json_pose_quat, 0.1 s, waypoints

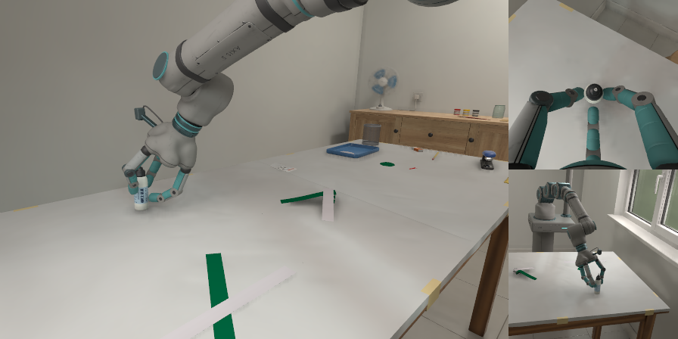R 912 133 54, 50 32 -80, 13 -94 -30, 34, tips 0 -28 179, 23 14 179, -21 12 178. Camera 234 389 293, 73 -63 -27, -66 -75 1
{"arm": {"position": [0.912, 0.133, 0.054], "rotation": [0.164, -0.949, -0.024, -0.268], "gripper": 0.034, "thumb": [0.000, -0.028, 0.179], "index": [0.023, 0.014, 0.179], "middle": [-0.021, 0.012, 0.178]}}

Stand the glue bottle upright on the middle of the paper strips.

{"arm": {"position": [0.912, 0.133, 0.053], "rotation": [0.164, -0.949, -0.027, -0.268], "gripper": 0.012, "thumb": [0.000, -0.018, 0.175], "index": [0.013, 0.007, 0.174], "middle": [-0.012, 0.007, 0.174]}}
